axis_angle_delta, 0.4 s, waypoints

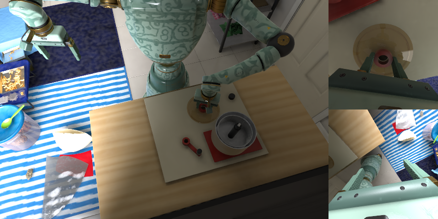R 405 -354 374, 0 0 -100, 0 -100 0, 110. L 406 213 37, -1 -1 -100, -20 -98 1, 48. Base. Camera 888 82 940, -45 -6 -89, -8 100 -3

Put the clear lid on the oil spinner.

right position: 0.0 0.0 0.0
left position: 0.0 0.1 1.9; rotation: 0.27 -0.91 -0.31 0.1; gripper: 3.9
base: 0.0 0.0 0.0
